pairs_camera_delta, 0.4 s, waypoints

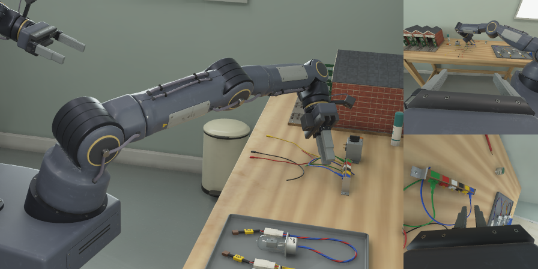R 302 56 1505, 12 92 -38, 20 -40 -90, 17. L -336 -209 1608, 90 43 -8, -26 36 -89, 110. Camera 1504, 3 -94 -35

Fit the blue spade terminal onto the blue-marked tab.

R: position x=-21 y=-53 z=-6 rotation rx=+12.1 ry=+7.2 rz=-0.6 | L: position x=-1 y=+0 z=+0 rotation rx=+0.0 ry=+0.0 rz=-0.1
